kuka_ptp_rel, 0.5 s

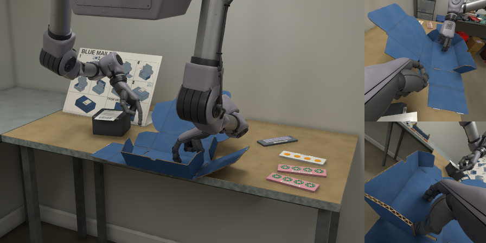R joints -18 -3 87 -143 70 80, 248 -43 817, 0 1 -100, 8 100 1, 62, tips 15 10 124, 24 87 125, 5 88 125, -11 40 66, -27 38 59. L joints 10 22 64 -128 98 120, 336 263 895, -63 -3 -77, -40 87 30, 0, tips 33 -78 95, 26 -110 121, 5 -41 64, -11 -38 58, -27 -36 55. Torso joints 627. Base. Camera -983 -621 1415, 85 42 -32, 44 -90 1

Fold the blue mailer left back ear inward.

R: PTP_REL {A1 -0.04, A2 0.10, A3 0.05, A4 0.06, A5 0.01, A6 0.02}
R: GRIP(73.1)
R: SET_thumb({thumb_x 0.2, thumb_y -5.4, thumb_z -0.3})
L: PTP_REL {A1 -0.04, A2 -0.07, A3 0.04, A4 -0.03, A5 -0.02, A6 0.03}
SET_base({forward 0.0, left -16.0, turn_left 0.02})
